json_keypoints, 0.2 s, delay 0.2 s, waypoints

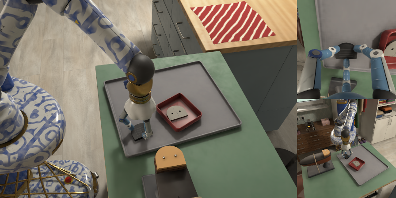R 463 187 29, 0 0 -100, 94 35 0, 41, tips 0 -28 146, 26 15 147, -24 14 147. Camera 667 -251 741, -25 60 -76, 92 40 2
{"arm": {"points": [462.2, 187.3, 149.1, 434.3, 176.3, 29.0, 491.0, 197.5, 29.2], "thumb": [0.0, -28.0, 146.2], "index": [25.5, 14.7, 146.6], "middle": [-23.8, 13.6, 146.5]}}

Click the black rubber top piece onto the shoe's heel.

{"arm": {"points": [462.6, 186.9, 172.5, 441.4, 178.9, 52.5, 484.2, 194.4, 52.5], "thumb": [0.0, -19.3, 143.3], "index": [12.6, 7.6, 141.6], "middle": [-11.9, 6.7, 141.6]}}
